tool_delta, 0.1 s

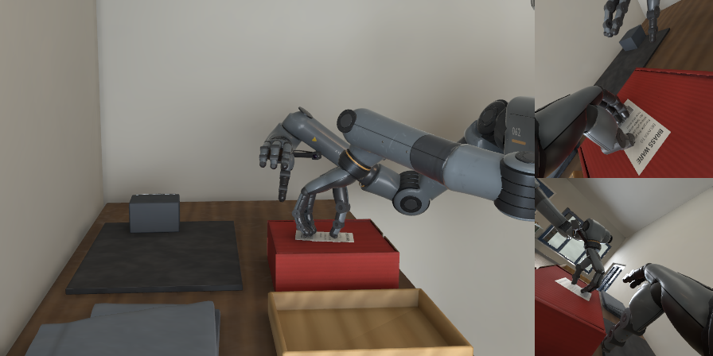R 29 286 1661, -8 68 -72, -7 -73 -68, 96, tips 17 -13 122, 29 106 123, 6 107 125, -18 107 121. L 109 352 1478, -4 100 -2, 93 3 -37, 29, tips 17 -24 124, 26 -70 125, 6 -69 124, -15 -70 121. Base. Camera 454, 0 17 99, 100 0 0

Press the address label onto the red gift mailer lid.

R500500500t500500500i500499501m500500500r500500500 L499498500500500500499t500500500i500500499m500500500r500500500 B500500500
